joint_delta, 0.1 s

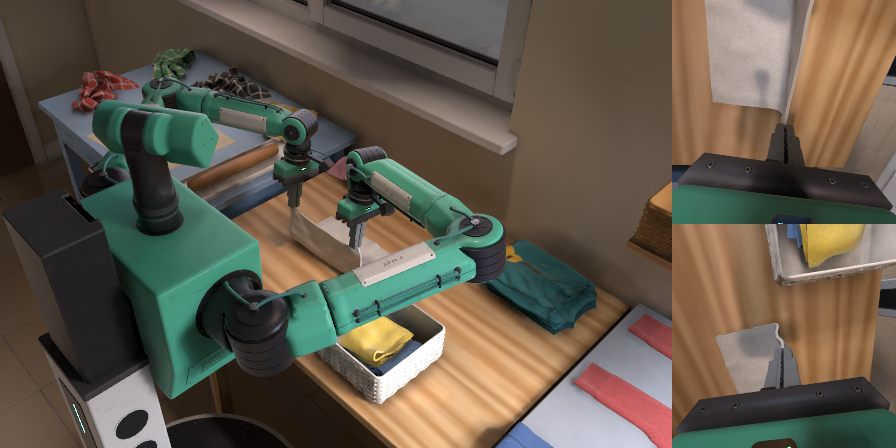R joints 99 24 -97 103 -75 86 -12, 505 -34 123, -15 0 -99, -99 0 15, 2. L joints 94 45 -92 113 101 -93 -23, 501 185 125, -14 0 -99, -99 1 14, 2. Torso joints 510. Base. Camera -335 -861 1114, 54 57 -62, 73 -69 0

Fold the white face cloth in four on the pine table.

R492496500469510511474498 L495487498470504492484498
